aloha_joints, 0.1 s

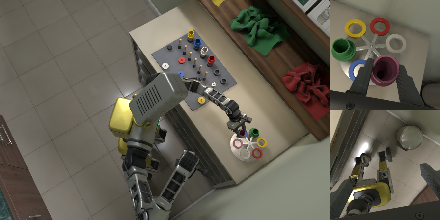R joints 141 49 -90 110 137 -112 71, 280 -189 473, 0 0 -100, 0 -100 0, 110. L joints 44 25 -31 97 -135 80 1, 576 122 186, 53 -37 -76, -58 -82 0, 37. Torso joints 464. Base. Camera 218 -345 1666, -7 32 -95, 97 24 1
[0.764, 0.439, -0.544, 1.686, -2.358, 1.397, 0.018, 0.33, 2.456, 0.851, -1.564, 1.925, 2.396, -1.952, 1.245, 1.00, 0.464, 0.000, 0.000, 0.000]

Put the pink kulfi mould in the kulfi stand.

[0.779, 0.375, -0.596, 1.613, -2.406, 1.356, 0.022, 0.24, 2.456, 0.850, -1.565, 1.925, 2.396, -1.952, 1.245, 1.00, 0.464, 0.000, 0.000, 0.000]
